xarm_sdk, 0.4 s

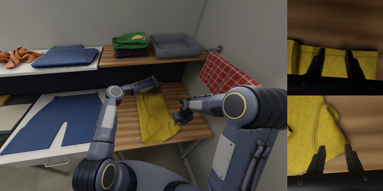R 457 -122 823, 6 6 -100, 37 -93 -3, 34. L 717 112 816, 38 15 -91, 37 -93 0, 36. Base. Head 14 46. Camera 52 20 1469, 67 17 -72, 25 -97 0
right.set_servo_cartesian([456.9, -121.6, 823.0, -178.3, -4.4, 21.6])
right.set_gripper_position(263)
left.set_servo_cartesian([716.9, 111.6, 816.2, 179.7, -24.2, 22.1])
left.set_gripper_position(278)
base.move(0.0, 0.0, 0.0)
head.move(14.4, 45.7)

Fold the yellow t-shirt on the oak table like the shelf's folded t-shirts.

right.set_servo_cartesian([456.1, -136.3, 811.3, -179.9, -4.2, 21.7])
right.set_gripper_position(286)
left.set_servo_cartesian([738.6, 55.2, 809.9, 179.7, -27.4, 22.1])
left.set_gripper_position(277)
head.move(14.2, 45.8)
